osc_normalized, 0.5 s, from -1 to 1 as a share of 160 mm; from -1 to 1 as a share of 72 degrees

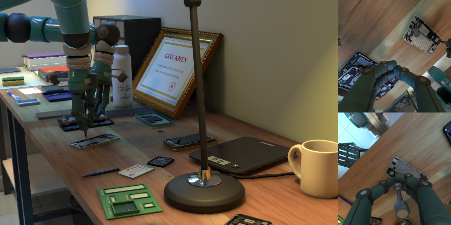R 491 -89 66, 1 0 -100, 61 80 0, 4, tips 0 -10 145, 12 9 146, -12 13 146. L 563 49 56, -29 -12 -95, -70 -65 29, 0, tips 0 6 145, 12 -4 146, -12 -3 146. Base. Camera 172 -1256 391, 43 87 -25, 90 -45 -2

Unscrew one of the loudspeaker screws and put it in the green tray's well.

[0.006, 0.013, -0.002, 0.006, -0.004, -0.386, 1.00, 0.000, 0.000, 0.000, 0.000, 0.000, 0.000, 0.000, 0.000, 0.000, 0.000, 0.000, 0.000, 0.000, 0.000, 0.000, 1.00, 0.000, 0.000, 0.000, 0.000, 0.000, 0.000, 0.000, 0.000, 0.000, 0.000, 0.000, 0.000]
